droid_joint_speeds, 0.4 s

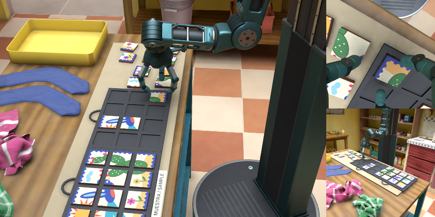R joints 11 3 98 -41 -109 -85, 360 -125 53, 0 0 -100, 45 89 0, 70, tips 0 -43 153, 38 22 152, -38 22 152. Torso joints 811. Base. Camera 680 946 879, -23 -74 -64, -95 32 -3

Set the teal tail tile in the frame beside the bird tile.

[0.47, 0.03, 0.10, -0.03, -0.04, -0.16, 0.52, 0.000, 0.000, 0.000, 0.000, 0.000, 0.000, 0.000, 0.000, 0.000, 0.000, 0.000, 0.000, 0.000]
